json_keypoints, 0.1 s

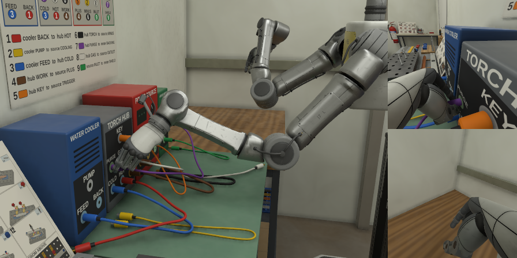R 504 -441 293, 37 21 -91, 43 -90 -3, 18, tips 15 27 134, 16 75 136, 7 47 80, -11 43 71. L 758 510 126, 59 -1 -81, 2 -100 2, 0, tips 17 -40 133, 17 -64 135, 7 -48 68, -11 -47 60. Base. Camera 329 1410 507, 23 -94 -27, -97 -23 0
{"right": {"points": [460.0, -466.2, 401.8, 496.1, -424.4, 293.6, 512.4, -458.2, 292.5], "thumb": [14.8, 27.4, 133.8], "index": [16.4, 75.4, 135.5], "middle": [6.7, 46.9, 80.3], "ring": [-10.5, 43.3, 71.3]}, "left": {"points": [687.4, 511.1, 223.2, 758.3, 499.9, 126.5, 757.9, 520.1, 126.0], "thumb": [16.8, -39.8, 133.3], "index": [17.0, -63.9, 134.9], "middle": [7.3, -48.4, 67.7], "ring": [-10.9, -46.8, 60.4]}, "base": [0.0, 0.0, 0.000]}

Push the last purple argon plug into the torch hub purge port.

{"right": {"points": [460.6, -466.3, 401.5, 496.6, -424.5, 293.3, 512.9, -458.3, 292.2], "thumb": [14.6, 27.5, 133.8], "index": [16.0, 75.5, 135.9], "middle": [6.7, 47.0, 80.0], "ring": [-10.5, 43.3, 71.1]}, "left": {"points": [689.4, 510.6, 223.3, 760.5, 499.3, 126.7, 760.2, 519.3, 126.2], "thumb": [16.9, -38.9, 133.3], "index": [17.0, -64.8, 134.8]}, "base": [-0.2, 0.0, 0.001]}
